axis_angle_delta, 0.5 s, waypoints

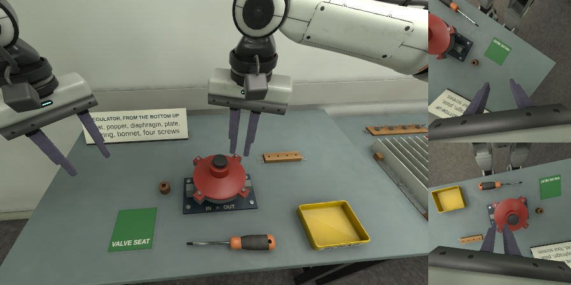R 432 -58 182, 0 0 -100, 25 97 0, 19. L 403 267 178, 0 0 -100, -70 71 0, 57. Base. Head 0 46. Camera 151 0 489, 70 0 -72, 0 -100 0

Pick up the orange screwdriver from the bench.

right position: -6.2 0.3 -0.2; rotation: 0.00 0.03 1.00 42.3; gripper: 5.5
left position: 0.1 -0.2 5.5; rotation: -0.03 -0.13 -0.99 0.2
base: 0.0 0.0 0.0
head: -0.1 0.0
